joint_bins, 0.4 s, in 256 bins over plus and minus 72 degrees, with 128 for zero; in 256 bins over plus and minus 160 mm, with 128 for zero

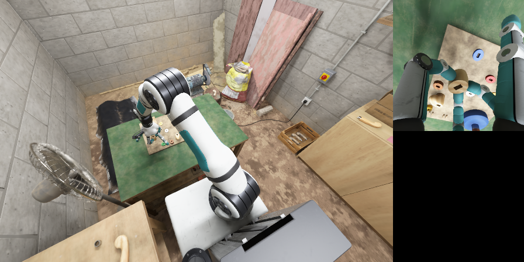R joints -19 46 95 0 38 51, 596 189 100, 1 1 -100, 85 -53 0, 25, tips 0 -20 131, 98 -32 141, 12 17 132, -12 16 131, -99 -33 140. Torso joints 778. Base. Camera 9 157 894, 53 -25 -81, -42 -91 0

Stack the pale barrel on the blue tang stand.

138 123 121 128 140 146 16 128 128 128 124 129 130 128 128 128 128 128 128 132 129 130 128 128 128 128
